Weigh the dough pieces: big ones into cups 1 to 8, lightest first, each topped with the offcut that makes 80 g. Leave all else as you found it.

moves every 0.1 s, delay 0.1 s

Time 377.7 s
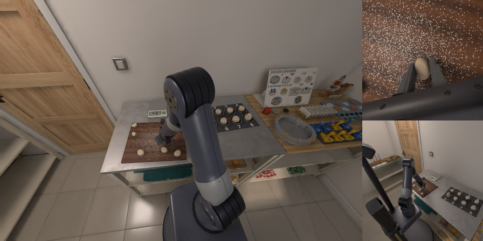C549 R471673356476591535582500557027e506543306 E490548

R500472505
R498464518500499501500
R495465532500497500500
R493475543500494500500
R491485550500492500500
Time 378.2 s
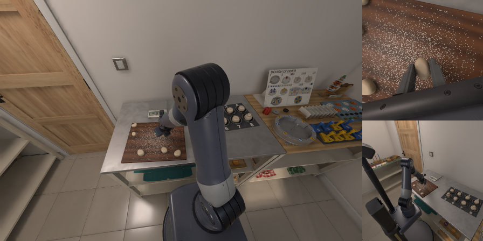C549 R469658367475591534580500559027e512539303 E490548

R491494553500490500500
R491498553500490500500
R491499553500490500500
R491499553501490501500
R491499553501490501500
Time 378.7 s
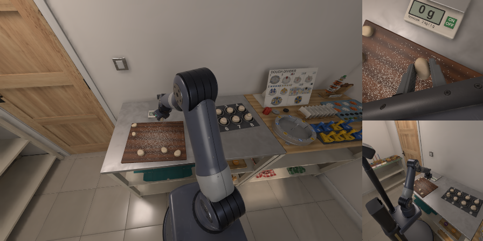C549 R464656393470591528569500572027e510548317 E490548

R491499553501490500500
R491499553501490500500
R491500552501491500500
R491504549501493501500
R492508544501496501500
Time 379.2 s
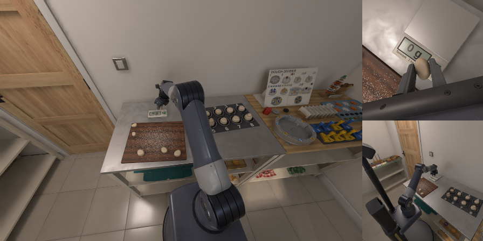C549 R458656422465591522554500584027e507569336 E490548

R495513533
R497516520501500500500
R499511509
hold
hold
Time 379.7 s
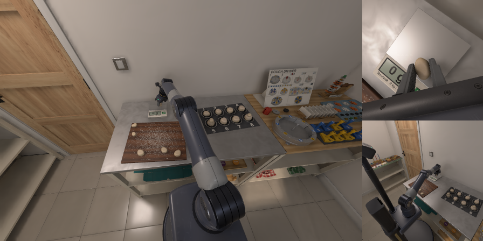C549 R455664437464591521551500586027e505592346 E490548

hold
hold
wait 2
R500498500
hold
hold
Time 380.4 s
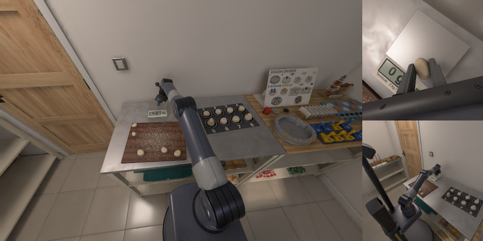C549 R455664437464591522551500586027e505592347 E490548

hold
R501504499
R501509499
R501510499
R501508499
R501504499
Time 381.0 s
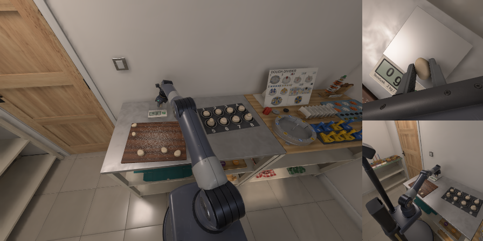C549 R455667437464591521551500586027e505594347 E490548

R501501499500500500513
hold
hold
hold
hold
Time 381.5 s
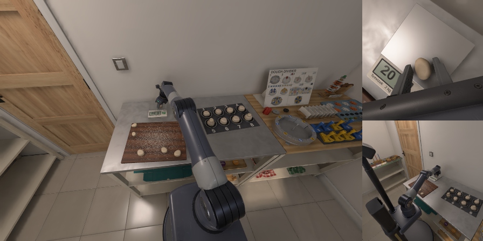C549 R455668437464591521551500586040e505594347 E490548

hold
hold
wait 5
R502500498500500500497
R503500498
R503499498500500501497
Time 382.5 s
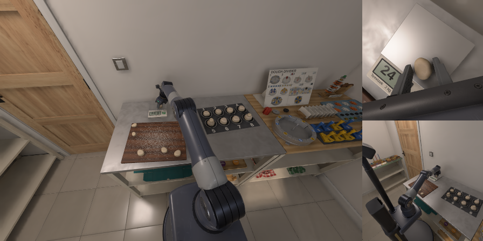C549 R455669437464591521551500586040e505594347 E490548

R501499499500500501497
hold
R500500499500500500497
hold
R501499499500500500497
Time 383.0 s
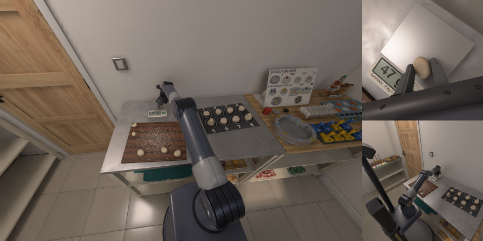C549 R456669437463591521551500586032e505594347 E490548

R501499499
R501499499500500500497
hold
R501499499500500500497
hold
